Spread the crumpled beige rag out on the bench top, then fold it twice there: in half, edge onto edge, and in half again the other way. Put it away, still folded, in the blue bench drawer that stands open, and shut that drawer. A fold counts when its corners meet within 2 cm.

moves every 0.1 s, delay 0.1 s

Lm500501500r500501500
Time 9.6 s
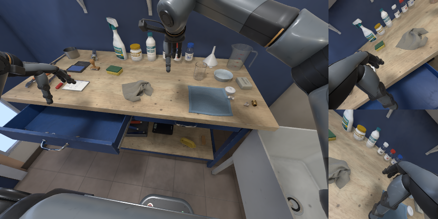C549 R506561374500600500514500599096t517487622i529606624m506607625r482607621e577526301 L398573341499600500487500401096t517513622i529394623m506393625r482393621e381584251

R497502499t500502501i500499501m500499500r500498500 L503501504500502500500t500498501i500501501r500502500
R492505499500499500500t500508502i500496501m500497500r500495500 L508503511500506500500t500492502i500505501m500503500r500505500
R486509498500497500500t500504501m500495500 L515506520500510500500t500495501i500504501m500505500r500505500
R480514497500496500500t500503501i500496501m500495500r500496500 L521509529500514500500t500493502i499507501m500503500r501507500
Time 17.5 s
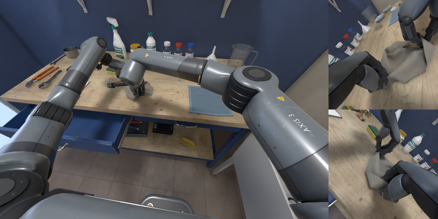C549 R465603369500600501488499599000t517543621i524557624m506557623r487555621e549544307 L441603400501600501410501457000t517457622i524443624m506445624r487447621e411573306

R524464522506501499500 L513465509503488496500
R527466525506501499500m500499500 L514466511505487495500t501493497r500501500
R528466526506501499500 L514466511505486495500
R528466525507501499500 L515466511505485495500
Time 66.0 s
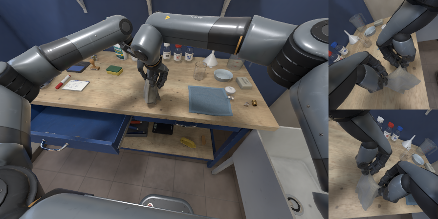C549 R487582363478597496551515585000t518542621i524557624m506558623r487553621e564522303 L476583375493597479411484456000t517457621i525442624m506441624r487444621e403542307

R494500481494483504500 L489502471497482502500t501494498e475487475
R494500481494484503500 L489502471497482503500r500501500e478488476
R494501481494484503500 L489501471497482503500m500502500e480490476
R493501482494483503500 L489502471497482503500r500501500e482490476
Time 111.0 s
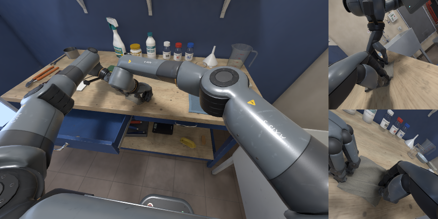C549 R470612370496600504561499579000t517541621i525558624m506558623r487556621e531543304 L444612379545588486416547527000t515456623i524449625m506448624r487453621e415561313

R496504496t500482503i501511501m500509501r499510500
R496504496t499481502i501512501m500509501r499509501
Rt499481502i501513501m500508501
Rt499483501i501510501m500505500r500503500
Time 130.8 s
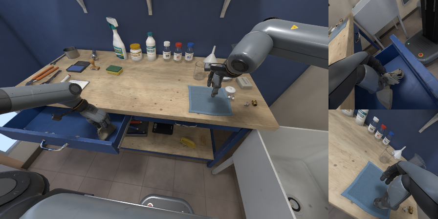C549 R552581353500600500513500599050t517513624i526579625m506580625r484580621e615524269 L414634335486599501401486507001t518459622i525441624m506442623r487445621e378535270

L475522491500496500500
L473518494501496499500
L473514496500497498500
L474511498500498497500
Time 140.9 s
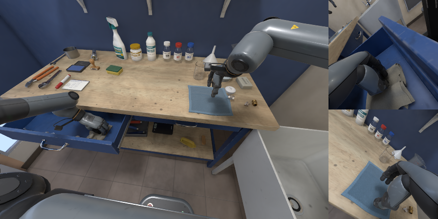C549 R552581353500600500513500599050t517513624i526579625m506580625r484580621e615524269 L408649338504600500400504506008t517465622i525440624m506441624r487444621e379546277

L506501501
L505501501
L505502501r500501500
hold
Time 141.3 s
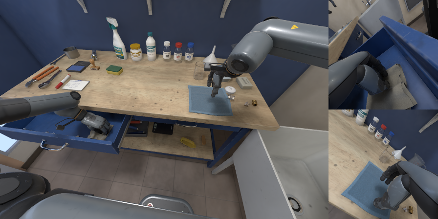C549 R552581353500600500513500599050t517513624i526579625m506580625r484580621e615524269 L410649339503600500400503506009t517466623i525440624m506441624r487444621e379547277

hold
hold
hold
L498494499500495500500r500499500
L494486497500488500500t500502500i500498501m500498500r500496500
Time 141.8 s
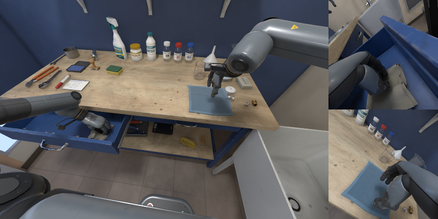C549 R552581353500600500513500599050t517513624i526579625m506580625r484580621e615524269 L411649339503600500400503506009t517466623i525440624m506441624r487445621e380547277

L491486497500484500500t500505500i500495501m500494500r499490500
L490492498500483499500t500503500i500498500m500496500r499492500
L490497499500482499500t500507500i501494500m500492500r499490500
L490499500500482499500t500502500i500498500m500498500r500497500
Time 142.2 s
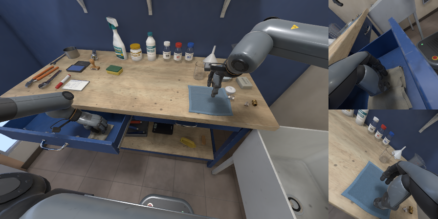C549 R552580353500600500513500599050t517513624i526579625m506580625r484580621e615524269 L408645338503600501401504485017t517470623i525436625m506437624r486438621e378541272

L490500500500482499500t500507500i501493500m500493500r499493500
L490500500500482499500t500502500i500498500m500498500r500498500
L490500500500482500500t500507500i501494500m500493500r499493500
L490500500500482500500t500502500i500498500m500498500r500498500
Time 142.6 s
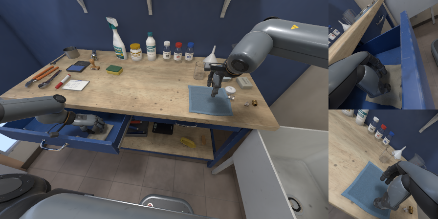C549 R552581353500600500513500599050t517513624i526579625m506580625r484580621e615524269 L403644338504600502409505459027t517475623i526431625m506431625r485431621e377537267

L490500501501482499500t500506500i501494500m500494500r499494500
L491501501501482499500t500502500i500498500m500499500r500499500
L491501502500482500500t500506500i500495500m500495500r500495500
L492500503500482499500t500502500i500498500m500498500r500498500
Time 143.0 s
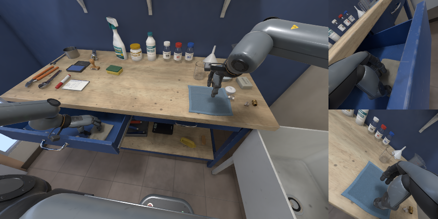C549 R552581353500600500513500599050t517513624i526579625m506580625r484580621e615524269 L399645338504600504424506436037t517479623i526426625m506426625r485426621e377534264

L491500503501482499500t500505500i500496500m500496500r500496500
L491501503501482500500t500502500i500498500m500498500r500498500
L491501503501483500500t500504500i500497500m500497500r500496500
L492501503501484500500t500502500r500498500
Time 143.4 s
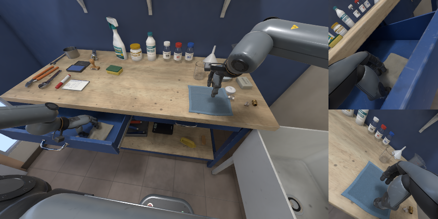C549 R552581353500600500513500599050t517513624i526579625m506580625r484580621e615524269 L395645340504600505444507417044t517483623i526423625m506423625r485423621e377532262

L493502501500488500500t500503500i500498500m500498500r500498500
L498500501500493500500r500499500
L500499501500496500500i500499500m500499500
hold
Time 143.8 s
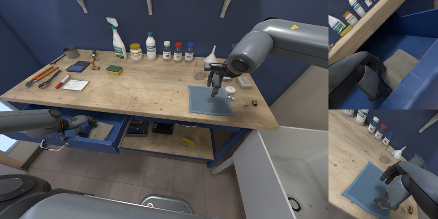C549 R552581353500600500513500599050t517513624i526579625m506580625r484580621e615524269 L393645341503600507460507409049t517486623i526421625m506421625r485421621e377531261

hold
hold
L499502500
L498504502
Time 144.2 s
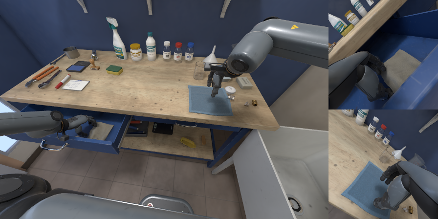C549 R552581353500600500513500599050t517513624i526579625m506580625r484580621e615524269 L393645341503600507461508408050t517486623i527421625m506420625r484420621e377531261

L498506503499500501500
L498508503
L499508503
L499507502
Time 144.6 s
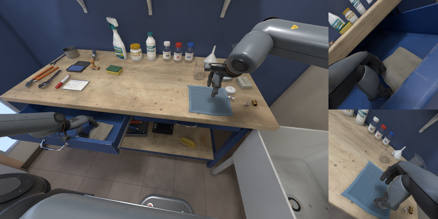C549 R552581353500600500513500599050t517513624i526579625m506580625r484580621e615524269 L392648342503600506461506408050t517486623i527421625m506420625r484420621e377532262

L500506500
L500505499
hold
hold
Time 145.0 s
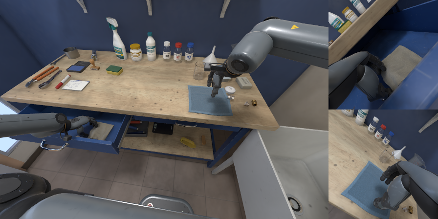C548 R552581353500600500513500599050t517513624i526579625m506580625r484580621e615524270 L391649343502600506461506408050t517486623i527420625m506420625r484420621e376534264

L501504500
hold
L501503500500500500500t499501501
Li500499500
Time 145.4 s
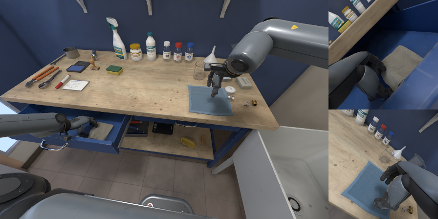C549 R552581353500600500513500599050t517513624i526579625m506580625r484580621e615524270 L391649343502600505461506408049t517486623i527420625m506420625r484420621e376534264

hold
L501504499
hold
hold
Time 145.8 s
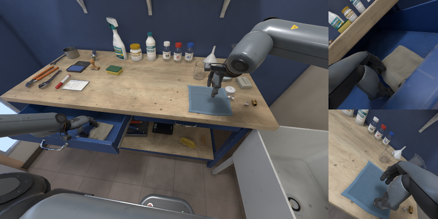C549 R552581353500600500513500599050t517513624i526579625m506580625r484580621e615524270 L391649343502600505461506408049t517486624i527420625m506420625r484420621e376534264

Lt498502500
L501504500500500500500
L501504500498500501500
L501504501498501502500t498503500
L501503501498500502500i500501500
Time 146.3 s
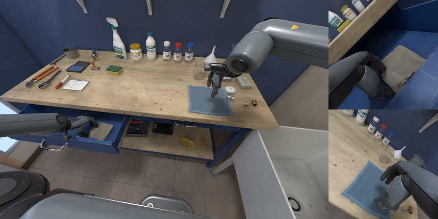C549 R552581353500600500513500599050t517513624i526579625m506580625r484580621e615524270 L391649343502600503461504408049t518485624i527420625m506420625r484420621e376534264

L501503500
Lt498503499i500499500m500498500r500498500
L501504500t500503499i500496500m500496500r500497500
L501504501499500501500i500497500r500498500
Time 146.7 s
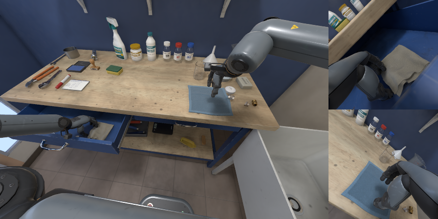C549 R552581353500600500513500599050t517513624i526579625m506580625r484580621e615524269 L391650343502600502461503408052t515488624i527420625m506420624r484419621e377532266

L501504502t501505500i501493500m500493500r500496500
L501504503t501500500i500496500m500496500r500499500
L500504503t501504500i501490500m500491500r499494500
L500504502i501491500m500492500
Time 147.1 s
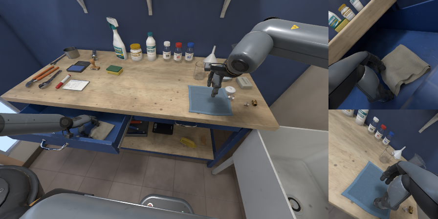C549 R552581353500600500513500599050t517513624i526579625m506580625r484580621e615524269 L392650344501600502461503408060t516492623i527416624m506414624r484416621e378532269

L500504501i501491500m500492500
Li501494500m500496501
Lt500501501i500497500
Li500499500m500501501
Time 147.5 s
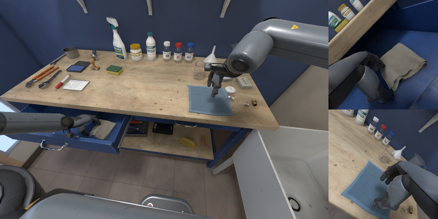C549 R552581353500600500513500599050t517513624i526579625m506580625r484580621e615524269 L393650345501600502461503408071t517494623i528408624m506407624r484412621e378531269

L499504500m500502501
Li500501500
Li500502501m500503501
Lt501500500i500503501
L498504498m500503500
L497505496t500501500i500499500m500501500r500501500
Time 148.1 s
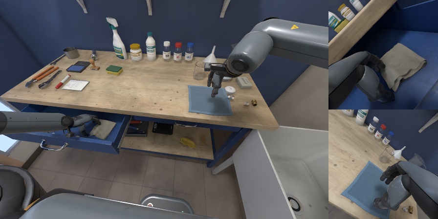C549 R552581353500600500513500599050t517513624i526579625m506580625r484580621e615524270 L393650345501600502461503408070t517496624i528409625m506409625r484412621e378531270

L497505495t500497500i500503500m500505500r500503500
L497505494i500504500m500505500r500504500
L497505494t500497500i499509500r500504500
L497505494t500497500i500504500m500505500r500504500
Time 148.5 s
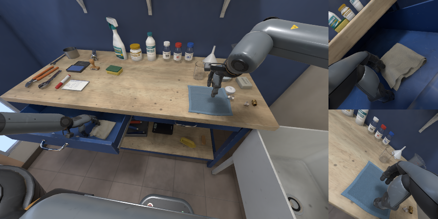C549 R552581353500600500513500599050t517513624i526579625m506580625r484580621e615524269 L392650344501600502461503408066t517493624i527410625m506412625r484414621e378531269

L497505494t500498500i500504500m500505500r500505500
L498505494t499497500i500504500m500505500
L498505494t499498500m500505500r500502500
Li500504500
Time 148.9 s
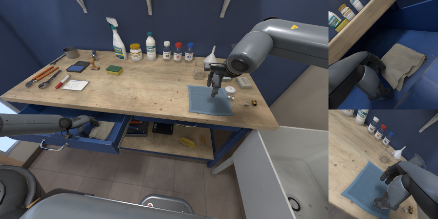C549 R552581353500600500513500599050t517513624i526579625m506580625r484580621e615524269 L392650343501600502461503408056t517488624i527414625m506417625r484419621e378531268

Li500504500m500502500
Li500504500
Lt500499500i500501500m500501500r500504500
Lt500494499i500504500m500503500
Lt501489499i500506500m500504500
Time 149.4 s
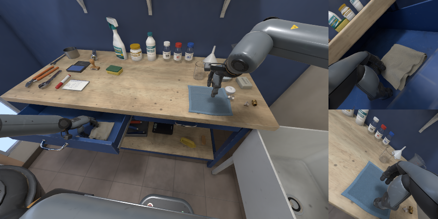C549 R552581353500600500513500599050t517513624i526579625m506580625r484580621e615524269 L391650342501600502461502408051t517486624i527416625m506419625r484420621e378531267

L500503497499501500500t500502500i500504500m500499500r500498500
L501499496499503500500i500503500m500499500
L500494496499505500500i500502500m500498500r500497500
Re500500500 L500491497500506500500i500502500m500499500e497501490
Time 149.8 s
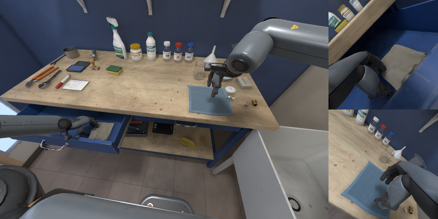C549 R552581353500600500513500599050t517513624i526579625m506580625r484580621e615524269 L392649341501600502460502409047t517483624i527419625m506420624r485421621e378531266

L503490497500509499500t500499500i500502500m500501500r500501500
L507492496500514499500t500499500i500501500r500501500
L511495497500518499500t500498500i500501500m500501500r500504500
L509496497500519499500t500494500i500503500m500501500r500502500
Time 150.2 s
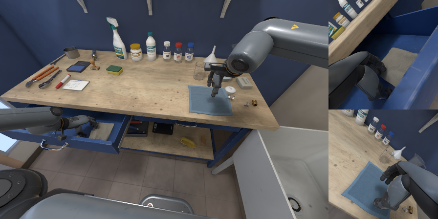C549 R552580353500600500513500599050t517513624i526579625m506580625r484580621e615524269 L393646340501600502447502415048t517486624i526421625m506421624r485421621e377531263

L509498496500520499500t500499500i500501500r500502500
L509499497500519500500t500495500i500503500m500502500
L509500498500519500500t500499500r500501500
L508501498500519500500t500497500m500501500
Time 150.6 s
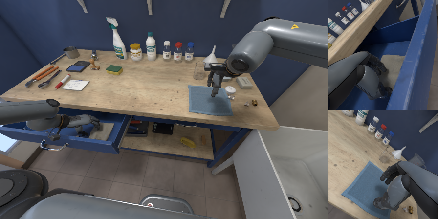C549 R552580353500600500513500599050t517513624i526579625m506580625r484580621e615524269 L397644338502600502425503434044t517483624i526423625m506422624r485423621e377532265

L508501498500519500500t500493499i500504500m500502500r500502500
L509500498499518500500t500499500i500501500m500501500
L508500499499518500500t500496499i500503499m500502500
L509501500500519500500t500503500i500499500m500502500
